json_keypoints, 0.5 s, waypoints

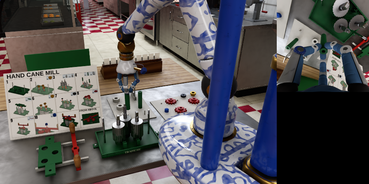R 449 118 200, 1 0 -100, 19 98 0, 14, tips 0 -13 146, 14 5 145, -15 9 147. Base. Camera -417 630 689, 75 -49 -44, -55 -83 -1
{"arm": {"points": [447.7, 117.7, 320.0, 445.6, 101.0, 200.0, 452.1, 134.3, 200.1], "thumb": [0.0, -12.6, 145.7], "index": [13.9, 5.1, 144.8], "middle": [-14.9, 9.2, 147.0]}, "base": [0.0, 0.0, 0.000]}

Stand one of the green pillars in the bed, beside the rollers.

{"arm": {"points": [403.7, 247.7, 360.0, 404.9, 239.3, 239.9, 404.1, 259.5, 240.2], "thumb": [0.0, 1.4, 137.7], "index": [-6.7, 2.1, 134.9], "middle": [7.2, -5.8, 131.9]}, "base": [-0.6, -0.4, 0.000]}
